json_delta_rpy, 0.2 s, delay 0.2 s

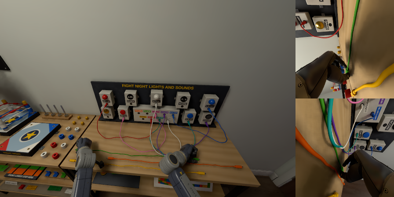R 467 -237 15, -5 -80 -60, 99 -12 8, 8, tips 15 31 125, 16 63 125, 6 44 74, -10 40 66, -22 39 60. L 466 459 13, 5 80 -59, -100 0 -8, 8, tips 15 -31 125, 16 -63 125, 6 -44 74, -10 -40 66, -21 -39 60. Base. Camera 121 8 627, 84 7 -54, 8 -100 0

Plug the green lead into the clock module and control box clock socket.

{"right": {"position": {"x": 0.5, "y": 0.4, "z": -2.0}}, "left": {"position": {"x": -0.3, "y": 0.6, "z": -2.0}}}
